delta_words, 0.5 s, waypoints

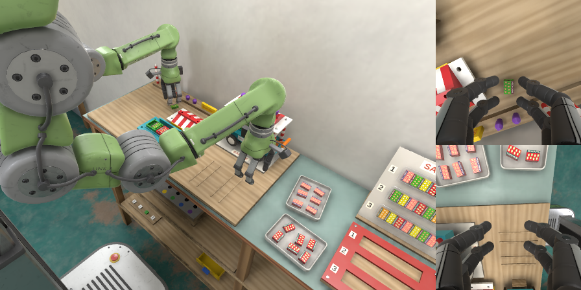R 124 608 540, 0 100 0, -66 0 -75, 50, tips 19 -33 147, 18 33 147, -18 33 147, -18 -33 147. L -161 669 971, -2 100 -1, -41 0 91, 28, tips 18 22 147, 18 -22 146, -18 -22 146, -18 22 146. Base. Camera 732, 3 69 72, 100 -4 0

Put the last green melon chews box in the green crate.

R right 0 tipaway 0 open 1i500500500m500500500r500500500 L left 4 down 1 near 2 tipnear 4 ccw 1 tipleft 10 open 1t500500500i500500500m500500500r500499500 B500500500
